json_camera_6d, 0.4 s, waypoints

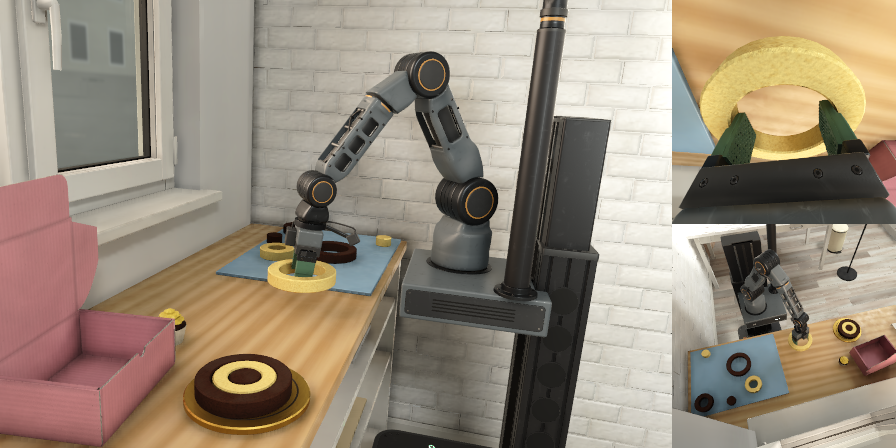R -76 104 1188, -18 96 22, 13 25 -96, 76. Base. Camera 475, 5 -97 -23
{"arm": {"position": [-0.076, 0.104, 1.188], "rotation": [0.975, 0.147, 0.168, 0.128, 0.246, -0.961], "gripper": 0.076}, "base": [0.000, 0.000, 0.000]}

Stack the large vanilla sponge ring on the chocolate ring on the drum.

{"arm": {"position": [-0.096, 0.127, 1.086], "rotation": [0.928, 0.100, 0.359, 0.328, 0.241, -0.914], "gripper": 0.077}, "base": [0.000, 0.000, 0.000]}
